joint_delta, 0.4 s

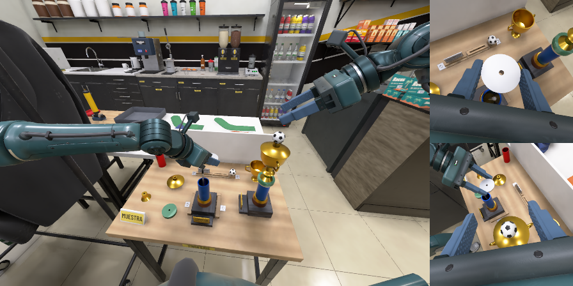R joints 91 80 -58 116 -60 71 -16, 416 -246 417, 42 64 -64, 84 -54 0, 74. L joints 100 28 -100 111 69 -44 -140, 471 -58 249, 40 -58 -71, -83 -56 0, 52. Torso joints 394. Base. Camera 116 -15 559, 81 -14 -57, -17 -99 0

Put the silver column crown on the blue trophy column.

R500500500500500500499500 L500541497547485498509490 B500500500
